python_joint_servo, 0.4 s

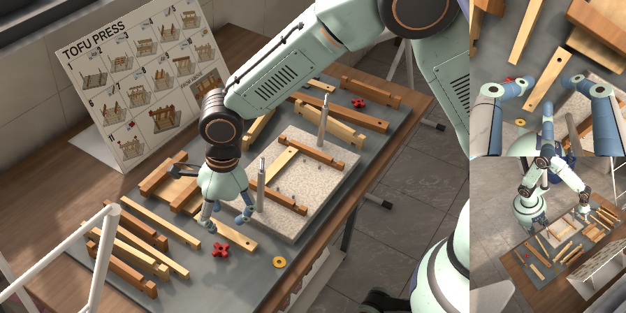R joints -28 20 108 -7 42 123, 391 216 50, 0 0 -100, 0 -100 0, 46, tips 0 -31 147, 27 16 146, -27 16 147. Torso joints 181. Base. Camera -28 767 848, 43 -60 -68, -81 -59 1
arm.servo_j([-0.487, 0.353, 1.885, -0.130, 0.738, 2.151])
arm.gripper.move(0.046)
arm.move_thumb(0.000, -0.031, 0.147)
arm.move_index(0.027, 0.016, 0.146)
arm.move_middle(-0.027, 0.016, 0.147)
torso.move(0.181)
base.move(0.000, 0.000, 0.000)

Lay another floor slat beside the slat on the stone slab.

arm.servo_j([-0.482, 0.377, 1.895, -0.129, 0.705, 2.148])
arm.move_middle(-0.027, 0.015, 0.147)
